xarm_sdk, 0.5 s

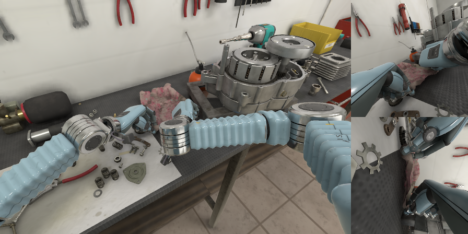R 550 -246 922, 0 -76 -65, 100 0 0, 0, tips 17 75 126, 19 89 127, 7 69 67, -9 65 58, -22 62 51. L 561 -94 923, -11 -41 -91, -84 53 -14, 0, tips 17 -82 125, 17 -97 128, 6 -58 80, -9 -58 63, -21 -61 52. Head -19 41. Camera 126 -27 1358, 71 -24 -66, -32 -95 0
right.set_servo_cartesian([549.8, -246.1, 922.2, 179.8, 49.8, 89.6])
right.set_gripper_position(0)
right.move_thumb(16.5, 75.1, 126.1)
right.move_index(19.1, 89.0, 126.7)
right.move_middle(6.8, 68.9, 67.1)
right.move_ring(-9.4, 64.5, 57.9)
right.move_little(-21.9, 62.4, 50.6)
left.set_servo_cartesian([560.7, -93.8, 922.6, -171.5, -23.6, -125.9])
left.set_gripper_position(0)
left.move_thumb(17.1, -82.0, 125.4)
left.move_index(17.5, -96.7, 127.9)
left.move_middle(5.6, -58.4, 80.1)
left.move_ring(-9.5, -57.6, 63.2)
left.move_little(-21.1, -61.2, 52.4)
head.move(-18.6, 41.3)

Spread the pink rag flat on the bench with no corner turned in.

right.set_servo_cartesian([529.7, -246.9, 922.2, 179.2, 48.8, 91.2])
right.move_thumb(17.9, 92.3, 118.8)
right.move_index(22.2, 69.2, 118.1)
right.move_middle(6.9, 68.2, 66.4)
right.move_ring(-9.6, 64.9, 57.8)
right.move_little(-20.9, 62.1, 51.1)
left.set_servo_cartesian([552.4, -95.6, 923.7, -172.8, -23.4, -125.4])
left.move_thumb(19.4, -102.3, 116.4)
left.move_index(22.4, -73.0, 118.5)
left.move_middle(6.4, -58.1, 75.0)
left.move_ring(-9.9, -57.6, 62.8)
left.move_little(-20.7, -60.9, 52.7)
